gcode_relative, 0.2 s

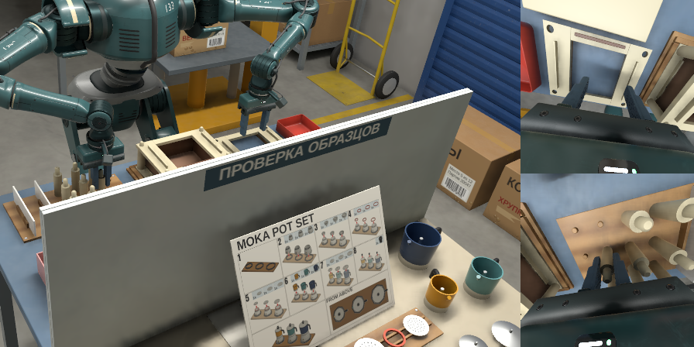R 349 -246 48, -1 0 -100, 1 -100 0, 21. L 346 248 93, 0 -1 -100, 1 -100 1, 64. Base. Camera 1571 -776 1067, -61 54 -58, 58 80 14

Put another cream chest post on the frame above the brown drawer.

T1 G91 G1 X0.9 Y3.9 Z22.2 A0.0 B0.0 C0.0 S12.5
T2 G91 G1 X-4.8 Y42.3 Z-11.5
